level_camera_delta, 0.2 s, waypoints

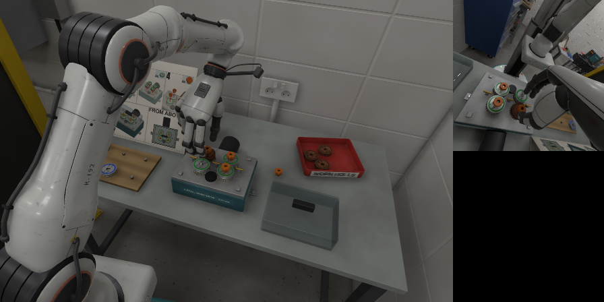R -38 551 618, 1 100 -1, -51 -1 -86, 52, tips 21 29 177, 34 103 178, 9 103 178, -14 57 93, -31 56 84. Base. Camera 699, 3 68 73, 100 -4 0

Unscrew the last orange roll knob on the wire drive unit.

R504507509501548501501t500499500m500500500r500500500l501499500 B500500500
